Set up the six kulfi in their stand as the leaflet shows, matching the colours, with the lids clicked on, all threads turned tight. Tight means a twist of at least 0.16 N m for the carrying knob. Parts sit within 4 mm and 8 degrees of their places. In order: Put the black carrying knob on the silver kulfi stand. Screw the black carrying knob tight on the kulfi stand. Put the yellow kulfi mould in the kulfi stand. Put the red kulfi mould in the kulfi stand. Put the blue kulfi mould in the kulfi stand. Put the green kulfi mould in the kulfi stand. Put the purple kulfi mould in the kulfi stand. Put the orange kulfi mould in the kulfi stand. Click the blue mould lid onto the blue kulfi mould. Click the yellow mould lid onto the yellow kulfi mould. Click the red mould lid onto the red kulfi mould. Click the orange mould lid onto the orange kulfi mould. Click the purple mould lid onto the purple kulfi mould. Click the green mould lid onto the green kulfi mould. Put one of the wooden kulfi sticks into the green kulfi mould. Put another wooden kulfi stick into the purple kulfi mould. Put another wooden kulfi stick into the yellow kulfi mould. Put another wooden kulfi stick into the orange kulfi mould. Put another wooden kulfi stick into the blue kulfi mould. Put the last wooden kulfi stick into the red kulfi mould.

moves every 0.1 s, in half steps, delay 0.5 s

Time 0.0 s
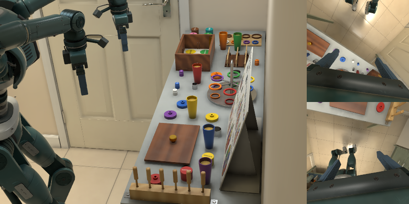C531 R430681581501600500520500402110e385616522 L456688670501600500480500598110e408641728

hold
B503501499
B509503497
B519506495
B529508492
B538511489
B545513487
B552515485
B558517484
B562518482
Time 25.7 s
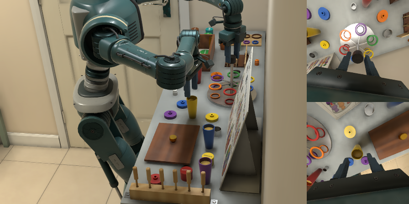C531 R518725634500600500453500412054e500666561 L560713671501600500571500571041e524660737

L500500500500384500500
L500500500500384500500e500490500
L500500500502384501500
L500500500502384501500
L500500500500384500500
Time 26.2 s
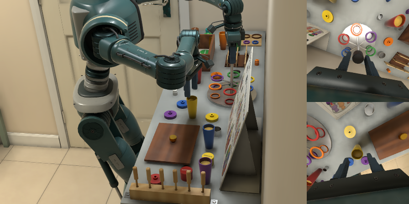C531 R518725634500600500453500412054e500666561 L560713671500600500492500600041e524660737

L500500500501384498500
L500500500500384500500
L500500500500384500500
L502500501502384501500
L500500500502384501500
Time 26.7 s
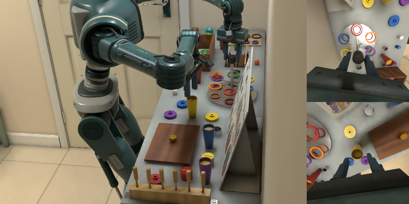C531 R518725634500600500453500412054e500666561 L560713671500600500409500541041e524658736

L498500499500384500500
L498500499501384498500
L500500500502384501500
L500500500502384501500
L502500501500384500500
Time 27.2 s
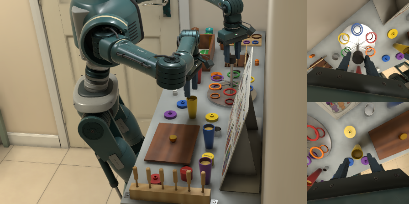C531 R518725634500600500453500412054e500666561 L560713671500600500420500440041e524658737

L500498500500394500500
L500498500502412501500
L500500500502442501460
L500502500500474500500
hold
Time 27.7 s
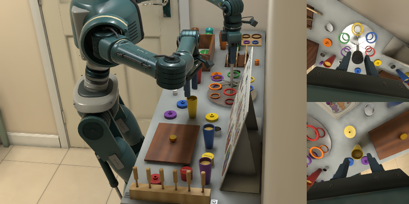C531 R518725634500600500453500412054e500666561 L560713671500600500514500401041e523657736

hold
L501500498500500500500
hold
hold
hold
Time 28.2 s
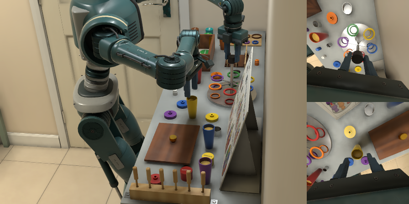C531 R518725634500600500453500412054e500666561 L560713671500600500572500431032e523656736

L501500498500528500500
L501500498500560500500
L501500498498588499500
L501500498498608499500
L501500498498616499500
L501500498498616499500
L500500500497616501500
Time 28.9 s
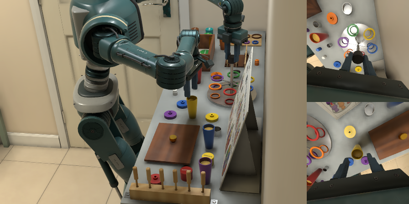C531 R518725634500600500453500412054e500666561 L560713671500600500567500426031e523656736

L500500500497616501500
L500500500497616501500
L500500500497616501500
L500500500497616501500
L500502500497616501500
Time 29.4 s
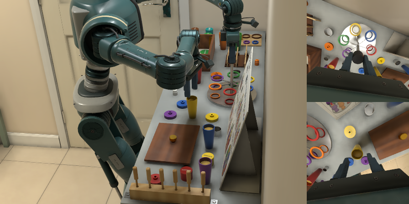C531 R518725634500600500453500412054e500666561 L560713671500600501469501405031e524657736

L502502501499616502500
L502502501499616502500
L502502501499616502500
L502502501499616502500
L502502501499616502500
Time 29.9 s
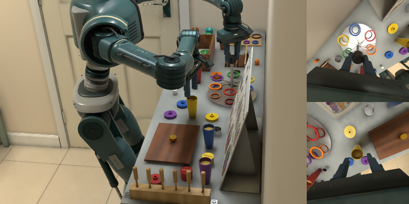C531 R518725634500600500453500412054e500666561 L560713671501600500404501471031e524658737

L502502501500616500500
L502502501500616500500
L502502501500616500500
L503502499500616500500
L503502499500612500500
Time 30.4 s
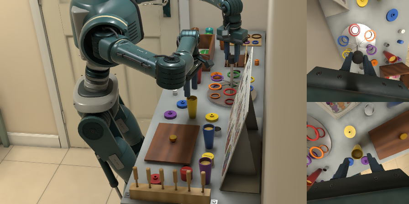C531 R518725634500600500453500412054e500666561 L560713671500600500428501570031e524660737

L503502499498596499500
L503502499498576499500
L503502499500544500500
hold
hold
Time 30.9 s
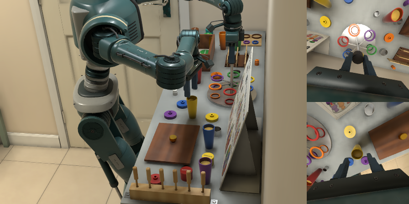C531 R518725634500600500453500412054e500666561 L560713671500600500536500593031e524660737

hold
L503502499500500500510
hold
hold
hold
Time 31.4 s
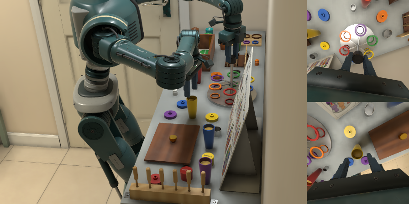C531 R518725634500600500453500412054e500666561 L560713671500600500574500567031e524661737

L498498499500484500500
L498498499500458500500
L500500500500430500500
L500500500500408500500
L500500500500394500500
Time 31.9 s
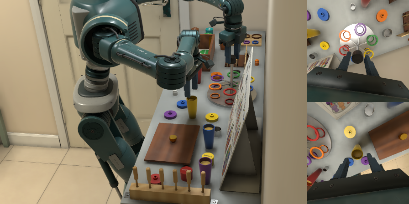C531 R518725634500600500453500412054e500666561 L560713671500600500574500567041e524661736

L500500500500390500500e499488502
L500500500500390500500
L500500500500388500500
L500500500502388501500
L502500501502390501500
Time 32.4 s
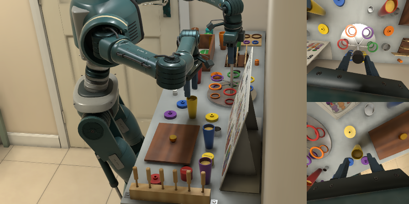C531 R518725634500600500453500412054e500666561 L560713671500600500526500596041e524661736

L500500500501390498500
L500500500501390498500
L500500500500390500500
L500500500500388500500
L500500500500388500500
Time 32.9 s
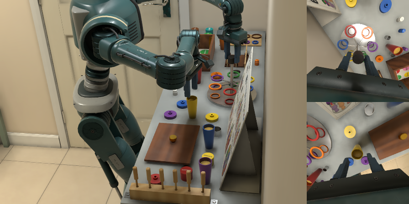C531 R518725634500600500453500412054e500666561 L560713671500600500431500573041e524659737

L500500500500388500500
L500500500502390501500
L500500500502390501500
L500500500500390500500
L500500500500390500500
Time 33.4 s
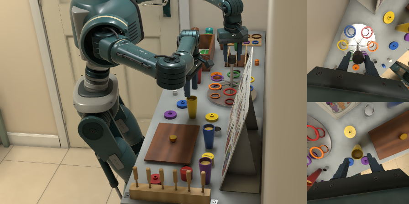C531 R518725634500600500453500412054e500666561 L560713671500600500402500479041e524658737

L500500500502388501500
L500500500502388501500
L500500500501400498500
L500500500501416498500
L500500500500444500460
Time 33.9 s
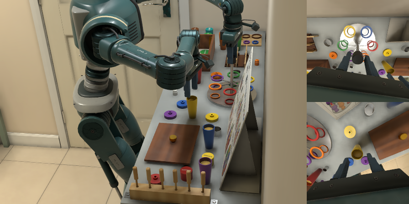C531 R518725634500600500453500412054e500666561 L560713671500600500466500406041e523657737

L500500500499474502500
hold
L501500498500500500500
hold
hold
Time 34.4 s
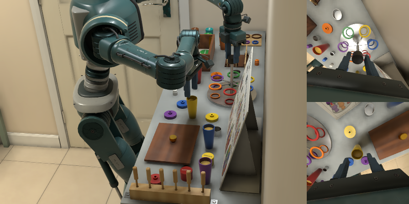C531 R518725634500600500453500412054e500666561 L560713671501600500552500414041e523656737

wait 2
L501500498500528500500
L501500498500560500500
L501500498500590500500
L500500500498608499500
L500500500498616499500
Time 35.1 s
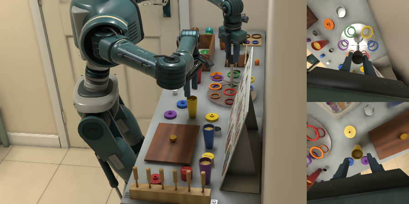C531 R518725634500600500453500412054e500666561 L560713671500600500557500418031e523656736

L500500500500616500500
L500500500497616501500
L500500500497616501500
L500500500497616501500
L500500500497618501500
